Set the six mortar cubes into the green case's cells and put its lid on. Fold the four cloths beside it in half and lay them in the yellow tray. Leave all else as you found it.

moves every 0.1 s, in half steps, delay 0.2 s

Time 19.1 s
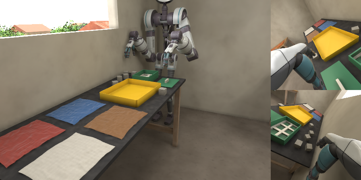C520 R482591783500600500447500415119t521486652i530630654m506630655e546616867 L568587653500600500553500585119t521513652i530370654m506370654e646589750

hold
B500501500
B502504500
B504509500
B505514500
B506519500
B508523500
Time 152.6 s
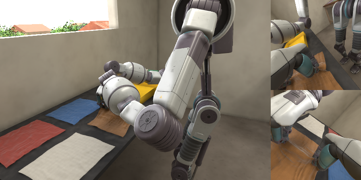C520 R448623513499600500450500413000t521537653i526557653m506555652e553602588 L482622494499600500450499413000t520452652i528436655m507444652e514576373

hold
hold
R502488500 L500488500
R502474500 L500474500
R500458500 L500458500
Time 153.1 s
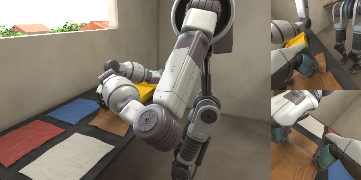C520 R448622513499600500450500413000t521537653i526557653m506555652e553602588 L482622494499600500450499413000t520452652i528436655m507444652e513576373

R500450498 L502448498
R500442500e478492498 L500442500
R500440500 L498440500
R500444500 L500442500
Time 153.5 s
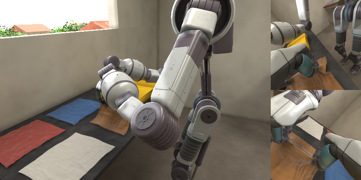C520 R448614513499600500450500414000t521537653i526557653m506555652e550600589 L482613494499600500450499413000t520452652i528436655m507444652e511574372

R500440500 L500442500
R500442500 L500444500
R500442498 L498442500
R500440500 L500442500e480492508
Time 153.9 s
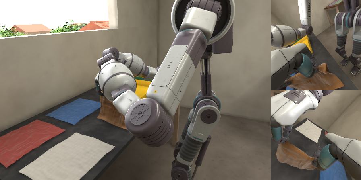C520 R448601513499600500450500414000t521537653i526557653m506555652e544598589 L482601494499600500450499413000t520452652i528436655m507444652e506571372

R500442500 L500442500
R500444502e471486494 L500444502
R501446504 L499446504
R502452511 L502452509
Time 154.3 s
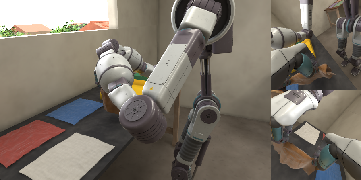C520 R448590513499600500450500414000t521537653i526557653m506555652e538594589 L482590494499600500450499413000t520452652i528436655m507444652e502568373

R503458517 L503458517
R505468525 L505468527
R505476536 L505476536
R505486546 L506484544
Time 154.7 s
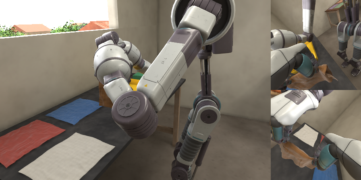C520 R448578515499600500450500414000t521537653i526557653m506555652e533591590 L483577495499600500450499413000t520452652i528436655m506444652e496566377

R508492553 L508492553
R509498557 L510498555
R511500557e525500529 L509498557
R509500557e525500527 L509500559
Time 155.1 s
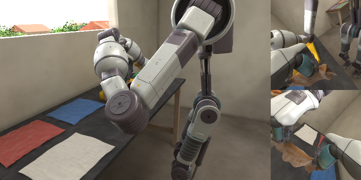C520 R450574524499600500450499414000t521537653i526557653m506555652e534589596 L484574504499600500450499413000t520452652i528436655m506444652e489569387

R509500557e524496531 L509500559
R509500559502500500500e526494536 L509500557502502500500
R510500555e524496531 L510500555
R505500536 L508500534
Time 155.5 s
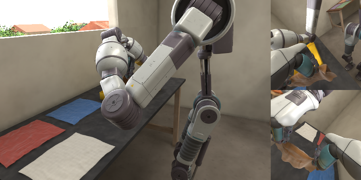C520 R452574537499600500450499414000t521537653i526557653m506555652e540589602 L486574517499600499450499413000t520452652i528436655m506444652e484573400

hold
L498498498
hold
hold
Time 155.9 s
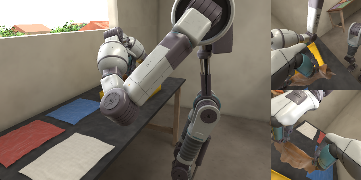C520 R453574545499600500450500414000t521537653i526557653m506555652e543588607 L488574525499600500449499414000t520452652i528436655m506444652e482575408

hold
R499500504 L500500502
L498500502
hold
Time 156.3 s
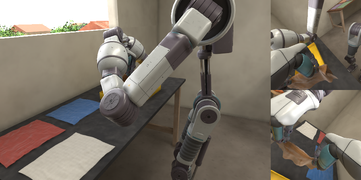C520 R453574544499600501450500414000t521537653i526557653m506555652e543588606 L487574524499600500450500414000t520452652i528436655m506444652e482575408

R498500500
hold
hold
R506500524500502500500 L506500524498500502500
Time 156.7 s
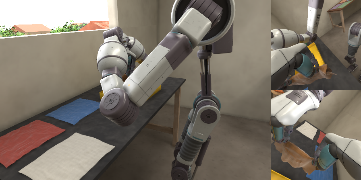C520 R453574545499600501450500414000t521537653i526557653m506555652e543588607 L487574524499600500450500414000t520452652i528436655m506444652e481575408

R509500547 L509502549
R510500561t503523493 L510500563
R510500563498500500500 L510500563e489514565
R508500561 L511500559
